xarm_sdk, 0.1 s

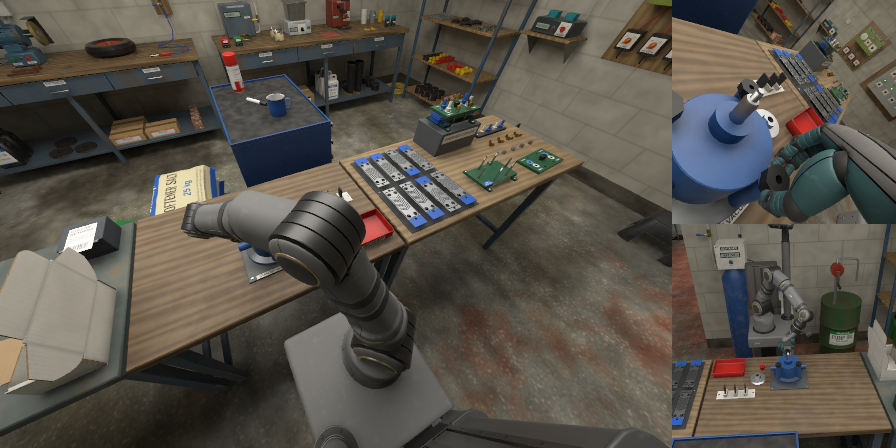R 418 134 129, 0 0 -100, 21 -98 0, 23, tips 14 21 104, 21 56 105, 5 56 105. Base. Camera 8 125 660, 56 -28 -78, -45 -89 0
arm.set_servo_cartesian([417.7, 134.0, 129.2, -179.9, -0.1, 12.0])
arm.set_gripper_position(237)
arm.move_thumb(13.6, 20.8, 104.0)
arm.move_index(20.7, 55.7, 105.1)
arm.move_middle(5.4, 56.2, 104.7)
base.move(0.0, 0.0, 0.0)

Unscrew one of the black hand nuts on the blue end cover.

arm.set_servo_cartesian([418.0, 133.6, 129.7, -180.0, -0.1, 22.5])
arm.set_gripper_position(82)
arm.move_thumb(14.4, 42.2, 97.0)
arm.move_index(18.8, 44.2, 101.4)
arm.move_middle(5.1, 46.4, 101.0)
base.move(-0.1, -0.1, 0.0)
